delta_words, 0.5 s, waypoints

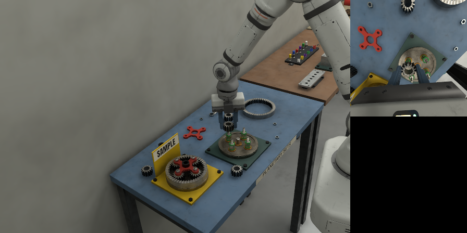R 118 721 1028, 1 100 0, 100 -1 -4, 38. Base. Camera 814, -6 54 84, 99 11 0

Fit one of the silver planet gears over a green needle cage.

R down 32 close 4 B500500499
